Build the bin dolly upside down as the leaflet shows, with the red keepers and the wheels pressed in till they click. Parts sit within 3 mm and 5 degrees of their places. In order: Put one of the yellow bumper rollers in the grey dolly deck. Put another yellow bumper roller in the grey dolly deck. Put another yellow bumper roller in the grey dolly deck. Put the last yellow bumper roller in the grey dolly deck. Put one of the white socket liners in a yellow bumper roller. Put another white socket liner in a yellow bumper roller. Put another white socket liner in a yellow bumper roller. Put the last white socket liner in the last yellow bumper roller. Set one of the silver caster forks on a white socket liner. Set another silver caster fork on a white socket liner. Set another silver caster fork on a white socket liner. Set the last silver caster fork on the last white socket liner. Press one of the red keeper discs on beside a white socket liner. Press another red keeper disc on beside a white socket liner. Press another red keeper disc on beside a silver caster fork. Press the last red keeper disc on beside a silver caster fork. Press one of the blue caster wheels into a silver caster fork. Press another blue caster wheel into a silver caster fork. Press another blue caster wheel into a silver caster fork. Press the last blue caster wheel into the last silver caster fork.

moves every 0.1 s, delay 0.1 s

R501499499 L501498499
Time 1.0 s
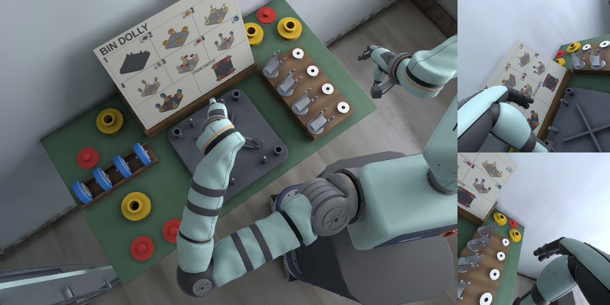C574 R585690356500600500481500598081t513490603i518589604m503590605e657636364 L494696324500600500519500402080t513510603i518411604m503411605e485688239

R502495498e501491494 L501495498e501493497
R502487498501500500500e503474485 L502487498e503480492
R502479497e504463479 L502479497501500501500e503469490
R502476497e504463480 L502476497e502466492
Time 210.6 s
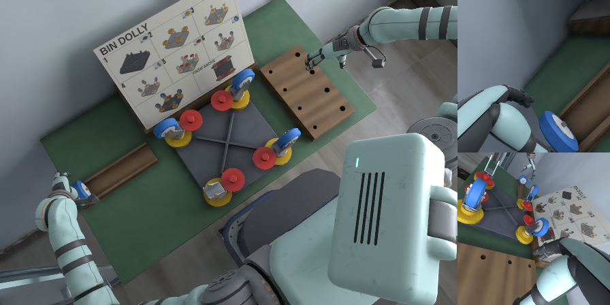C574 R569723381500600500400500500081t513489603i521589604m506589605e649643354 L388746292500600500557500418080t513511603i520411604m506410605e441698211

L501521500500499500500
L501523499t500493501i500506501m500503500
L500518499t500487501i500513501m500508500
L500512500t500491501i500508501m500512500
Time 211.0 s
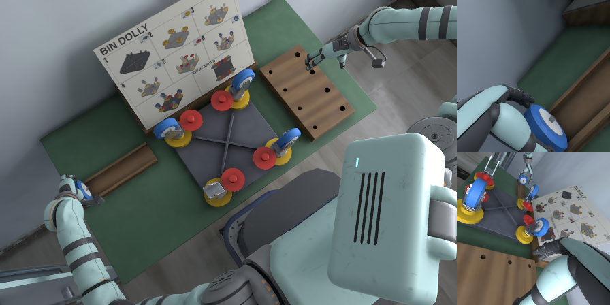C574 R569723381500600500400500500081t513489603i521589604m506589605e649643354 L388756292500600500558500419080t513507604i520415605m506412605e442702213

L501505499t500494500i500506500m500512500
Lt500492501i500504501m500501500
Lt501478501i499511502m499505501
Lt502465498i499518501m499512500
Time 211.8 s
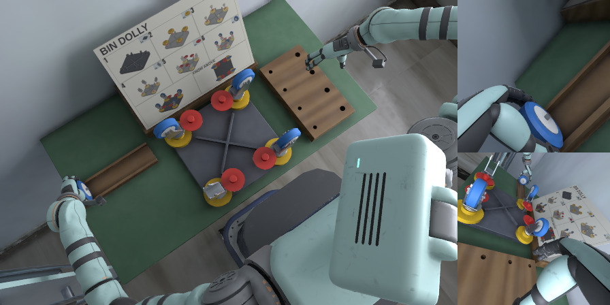C574 R569723381500600500400500500081t513489603i521589604m506589605e649643355 L389758292500600500558500419068t513500605i520420605m505419605e443703214

L501473499500501501500
L505462498500502501500
L515456498500506500500e494484487
L526455499500511499500
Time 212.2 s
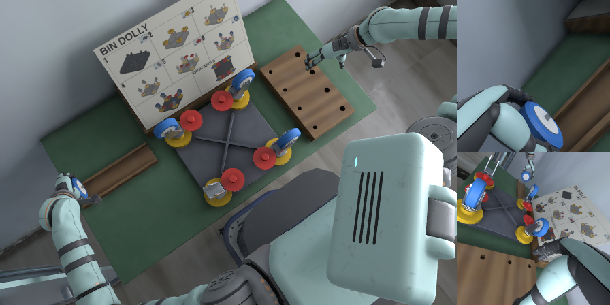C574 R569723381500600500400500500081t513489603i521589604m506589605e649643354 L390746292499600500556500417068t512500605i520420605m506419605e441699211

L534458499500515499500
L539463498500518500500
L542467498500520500500
L545471498500521499500
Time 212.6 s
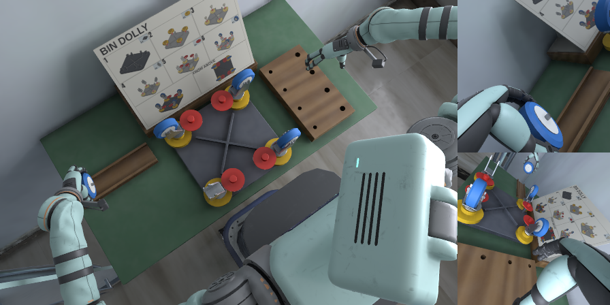C574 R569723381500600500400500500081t513489603i521589604m506589605e649643354 L405729292499600500535501406068t512500605i520420605m506419605e439690203

L548478498500522499500
L552487498500524499500e501496493
L553493498500525499500e502502496
L554497498500525499500t504463495
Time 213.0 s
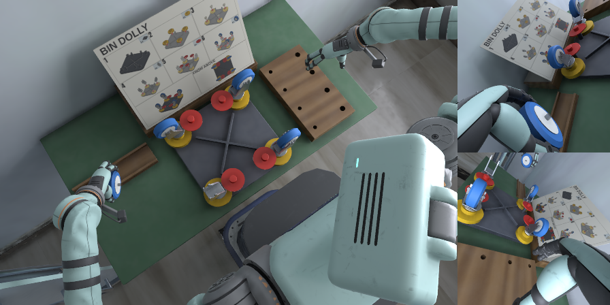C574 R569723381500600500400500500081t513489603i521589604m506589605e649643354 L426721292499600500501500400068t512500605i520420605m506419605e439685197

L554498498500525499500
L554499498500525499500
L554499498500524499500
L554498498500524499500e499509513
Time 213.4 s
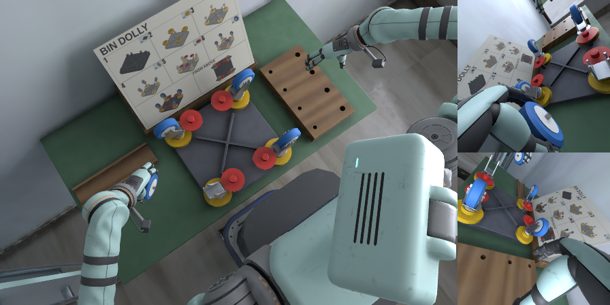C574 R569723381500600500400500500081t513489603i521589604m506589605e649643354 L450721291499600500465500406068t514500605i520420605m506419605e439686198

L554498498500525499500e498512518
L554499498500525499500e497511522
L552499498499524499500e496512526
L547499498500522499500
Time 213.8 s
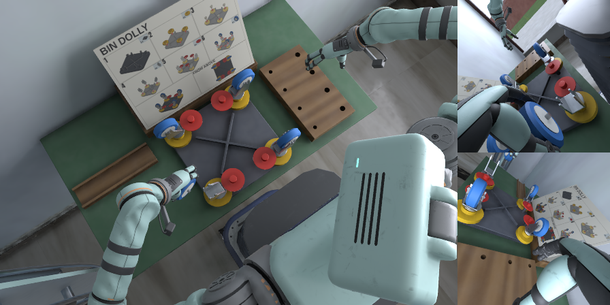C574 R569723381500600500400500500081t513489603i521589604m506589605e649643354 L476721291499600500430499428068t514500605i520420605m506419605e438691208

L536503498500517499500
L523505499500510499500
L511503499500505499500t501463495
hold
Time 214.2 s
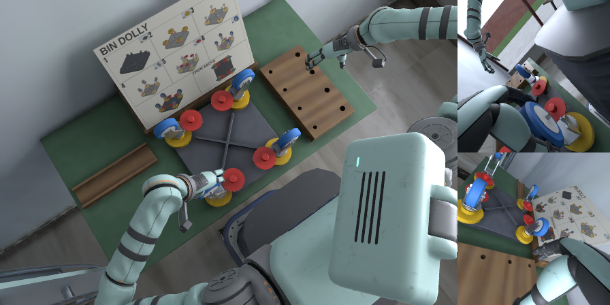C574 R569723381500600500400500500081t513489603i521589604m506589605e649643354 L487723291500600500419500441068t514500605i520420605m506419605e438695214

hold
hold
hold
L500501499
L500504498501499500500
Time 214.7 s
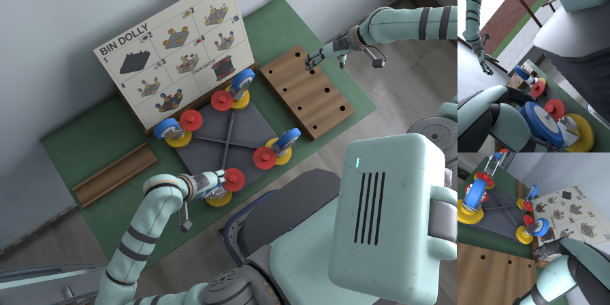C574 R569723381500600500400500500081t513489603i521589604m506589605e649643354 L487723291500600500419500442068t513500605i520420605m506419605e438695214

L501510497
L501515498
L501517499
L500517499
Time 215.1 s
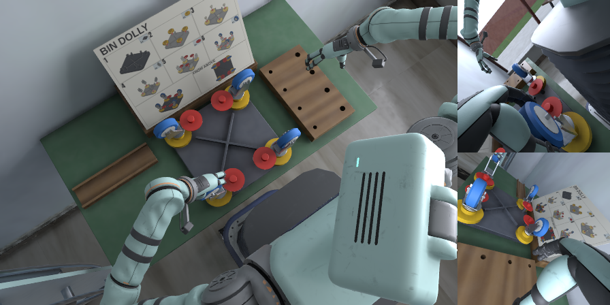C574 R569723381500600500400500500081t513489603i521589604m506589605e649643354 L487728290500600501419501441068t513500605i520420605m506419605e440698212

L500514499
L501510499e507510498
L500505499e505507499
L500501499
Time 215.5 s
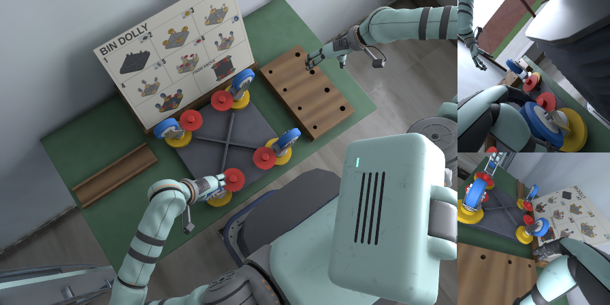C574 R569723381500600500400500500081t513489603i521589604m506589605e649643354 L487735290500600501419500441068t513500605i520420605m506419605e444703210

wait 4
L500498499
hold
L500498499
hold
hold
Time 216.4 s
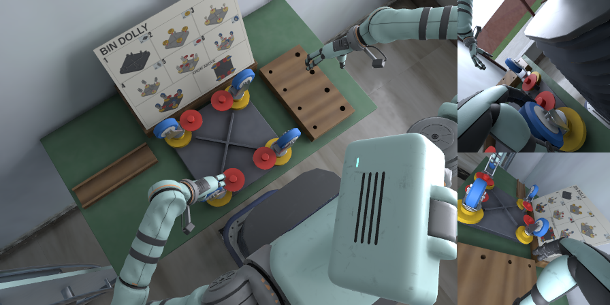C574 R569723381500600500400500500081t513489603i521589604m506589605e649643354 L487736290500600501419500441068t513500605i520420605m506419605e444703210

L500503498t503454491i498526499m500521498
L500508498500501500500t503452489i498528498m500522497
L500509498
L500511498t503451489
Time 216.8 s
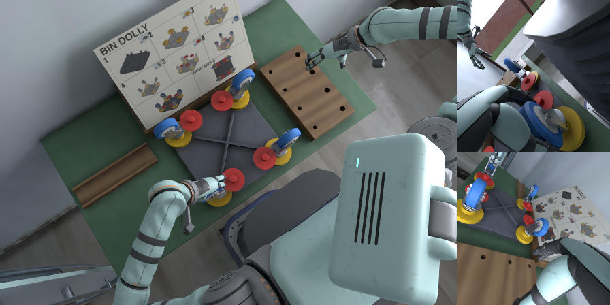C574 R569723381500600500400500500081t513489603i521589604m506589605e649643354 L487737290500600501419501442068t513501605i520420605m506420605e445704210

L500513499i499526499m499521498
L499513499
L499513499
L499511499
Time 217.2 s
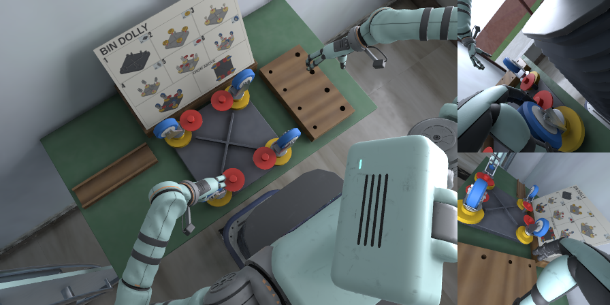C574 R570723381499600500400499500081t513489603i521589604m506589605e649643355 L487738290500600501419501442067t512501604i520421605m505421605e445704209

L499505499
L499499499
L499496499
L500493499
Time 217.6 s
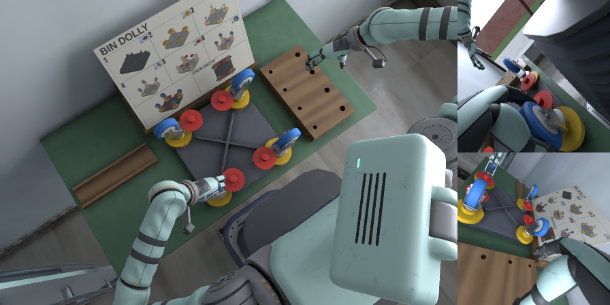C574 R569723381500600500400500500081t513489603i521589604m506589605e649643355 L487737290500600501419501442067t512501604i520421605m506420605e445704210

hold
L501495498
hold
hold
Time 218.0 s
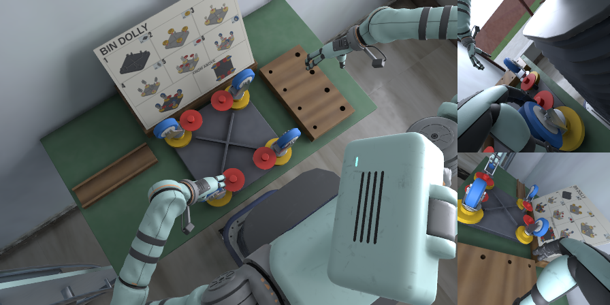C574 R569723381500600500400500500081t513489603i521589604m506589605e649643354 L487737290500600500419500442068t512500604i521420605m506419605e444703210

L501497499501499499500t504454491i498525499m499521497
L502498499t503458493i498523499m499519498
L502498499t503461495i498521500m499517499
L501499499t502471498i499515500m500512499
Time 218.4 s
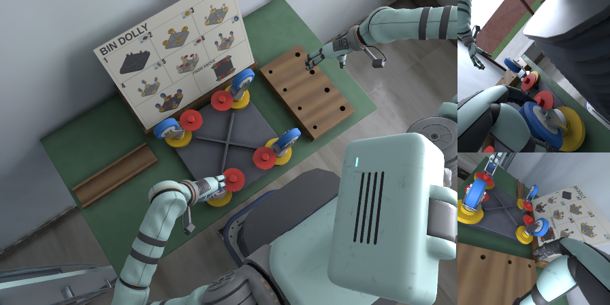C574 R569723381500600500400500500081t513489603i521589604m506589605e649643354 L487737290500600501419500441068t512501604i520420605m506420605e444703210

Lt501490501i500505501m500504500
Lt500501500i500499500m500499500
Lt500501500i500499500m500499500
Lt500501500i500498500m500498500
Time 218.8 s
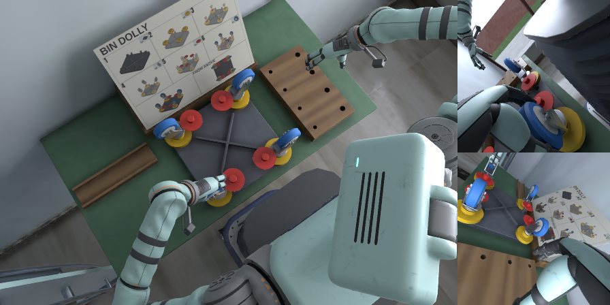C574 R569723381500600500400500500081t513489603i521589604m506589605e649643354 L487737290500600501419501441072t512503604i520419605m506418605e444703210

Lt500501500i500498500m500498500
Lt500504500i500495500m500495500
Lt500505499m500495500
Lt501504500i500497500
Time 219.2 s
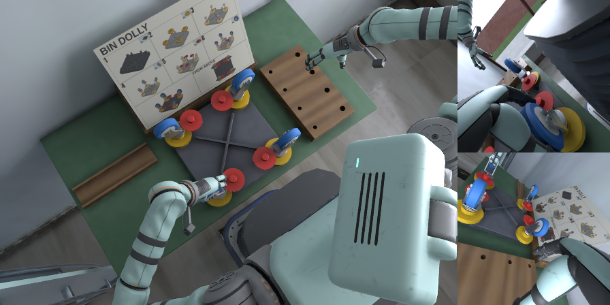C574 R569723381500600500400500500081t513489603i521589604m506589605e649643354 L487737290501600501419501441080t512508604i520413605m506414606e444703210

Lt501501500
hold
hold
L501498499t500502499i500498499m500498499
L501492499m500498500
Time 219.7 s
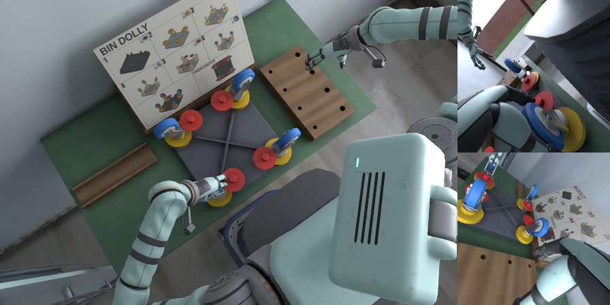C574 R569723381500600500400500500081t513489603i521589604m506589605e649643354 L487737290501600501419501441080t513509604i520413605m506413605e444703210

L500484499
L498474499500499500500t500501500e491487504
L494466498500498500500e488481503
L483470497500495500500
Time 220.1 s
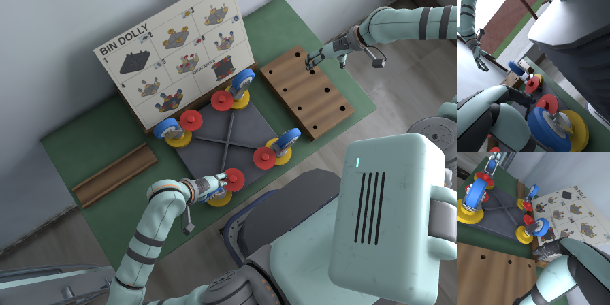C574 R569723381500600500400500500081t513489603i521589604m506589605e649643354 L487730290500600501420501440080t513511603i520414605m506410605e442700211

L471480495500492500500
L459489493500488500500
L450496492500485500500e503484472
L446499492500485500500e505488475
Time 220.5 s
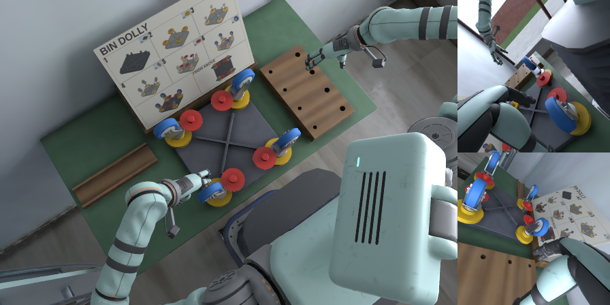C574 R569723381499600500400499500081t513489603i521589604m506589605e649643355 L475721288500600501427501431080t513511603i520414605m506410605e438689204

L446500492499485500500e504489480
L446500493499484500500e503489485
L447500493500484501500e504494488
L449500493500485501500
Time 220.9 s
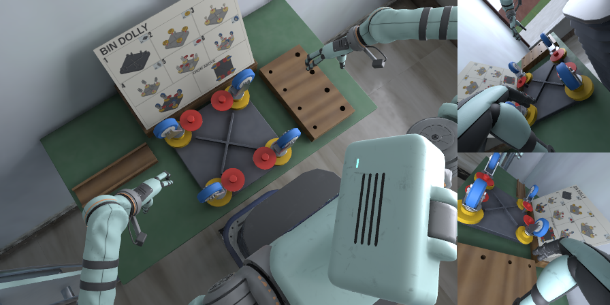C574 R569723381500600500400500500081t513489603i521589604m506589605e649643354 L451721285501600500445501416080t513511603i520414605m506410605e440684195

L453501493499486501500
L465503494499490501500
L478504496500494501500
L490502498500496501500
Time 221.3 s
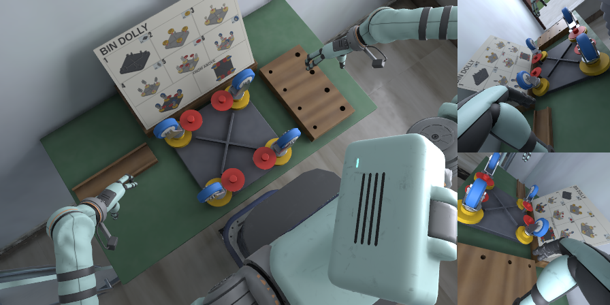C574 R569723381500600500400500500081t513489603i521589604m506589605e649643355 L430722282501600500464500407080t513511603i520414605m506410605e441683193

hold
hold
hold
L500499499
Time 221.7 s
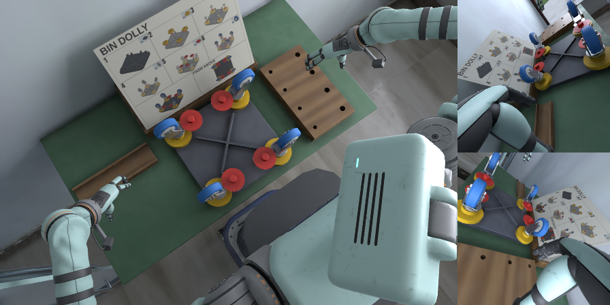C574 R569723381500600500400500500081t513489603i521589604m506589605e649643355 L428722282500600500466500406080t513511603i520414605m506410605e441683192

hold
hold
hold
hold
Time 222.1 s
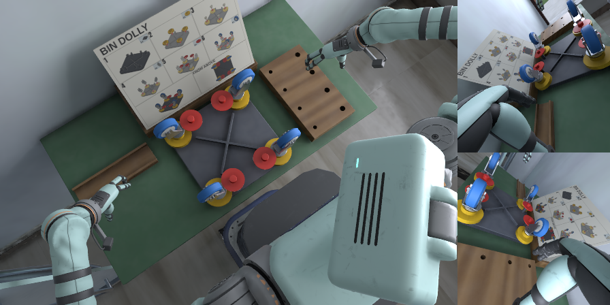C574 R569723381500600500400500500081t513489603i521589604m506589605e649643355 L428723282500600500466500406080t513511603i520414605m506410605e441683192

hold
hold
hold
hold
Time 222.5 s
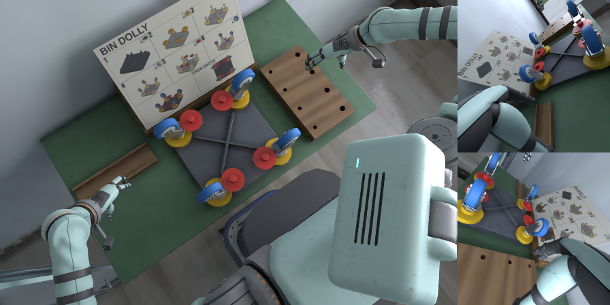C574 R569723381500600500400500500081t513489603i521589604m506589605e649643355 L428723282500600500466500406080t513511603i520414605m506410605e441683192

done
